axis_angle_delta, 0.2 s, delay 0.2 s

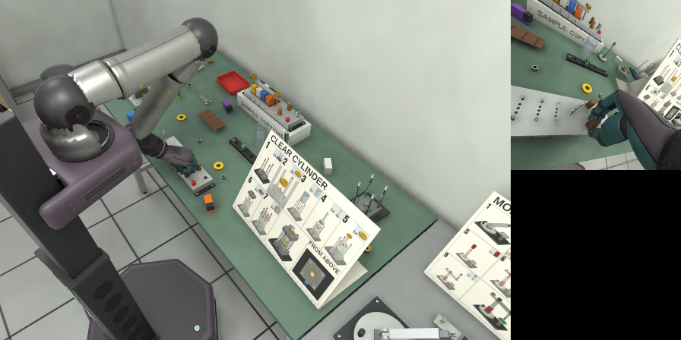R 333 11 53, 4 -3 -100, 76 -65 5, 7, tips 14 34 124, 23 55 125, 6 57 125, -10 40 61, -21 40 55. Base. Camera -189 -688 1009, 52 40 -75, 61 -79 0

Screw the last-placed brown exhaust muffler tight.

position: 0.0 0.1 0.1; rotation: 0.00 0.01 -1.00 62.8; gripper: 0.0; thumb: 0.4 2.4 -1.0; index: -0.2 -0.9 -0.4; middle: -0.1 -1.1 -0.5; ring: 0.0 0.1 -0.4; little: 0.0 0.1 -0.3
base: 0.0 0.0 0.0
